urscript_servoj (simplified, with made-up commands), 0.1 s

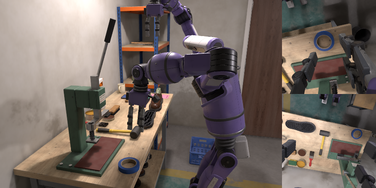R joints 164 47 -93 77 -31 109 -109, 335 47 654, 0 0 -100, 0 100 0, 128. L joints 71 127 -58 130 -68 72 -155, 342 406 275, 10 0 -100, -1 100 0, 55. Torso joints 522. Camera 67 1318 718, 26 -92 -30, -96 -27 -2
right: servoj([2.8675, 0.8214, -1.6199, 1.3491, -0.5424, 1.9007, -1.9090])
right: rq_move(0)
left: servoj([1.2336, 2.2081, -1.0085, 2.2627, -1.1937, 1.2541, -2.6990])
left: rq_move(146)
set_torso([0.522])

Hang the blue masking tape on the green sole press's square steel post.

right: servoj([2.8669, 0.8205, -1.6200, 1.3478, -0.5422, 1.9015, -1.9095])
left: servoj([1.1620, 2.1357, -1.0645, 2.2567, -1.3256, 1.1305, -2.6418])
